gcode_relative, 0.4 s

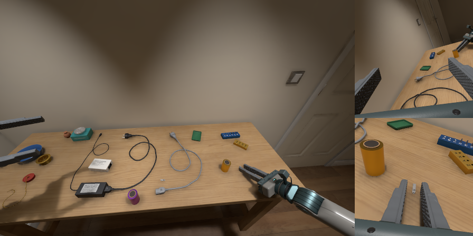R 490 -402 816, 82 33 -46, 38 -93 0, 26. L 496 426 1144, 37 -93 -7, -90 -34 -26, 128. Base. Camera 138 -9 1453, 79 -8 -61, -10 -99 0

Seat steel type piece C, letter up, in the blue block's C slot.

T1 G91 G1 X0.0 Y0.0 Z0.0 A0.1 B0.2 C0.0 S1.0
